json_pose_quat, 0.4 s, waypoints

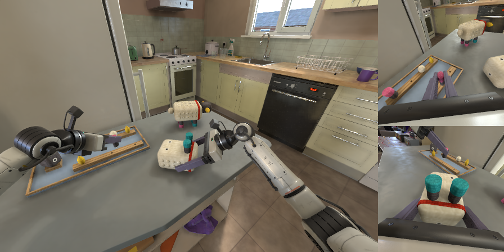R 586 -74 28, 28 77 -57, 94 -34 0, 102. L 676 184 94, 75 -33 -57, -40 -92 0, 18. Base. Camera 157 -17 453, 83 -16 -54, -19 -98 0
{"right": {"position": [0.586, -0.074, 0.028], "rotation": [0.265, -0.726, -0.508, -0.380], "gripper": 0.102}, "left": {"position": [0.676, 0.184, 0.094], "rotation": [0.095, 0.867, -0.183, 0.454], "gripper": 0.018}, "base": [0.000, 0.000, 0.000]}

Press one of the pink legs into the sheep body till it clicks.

{"right": {"position": [0.586, -0.074, 0.025], "rotation": [0.263, -0.726, -0.509, -0.380], "gripper": 0.093}, "left": {"position": [0.645, 0.026, 0.135], "rotation": [0.106, 0.862, -0.206, 0.451], "gripper": 0.000}}
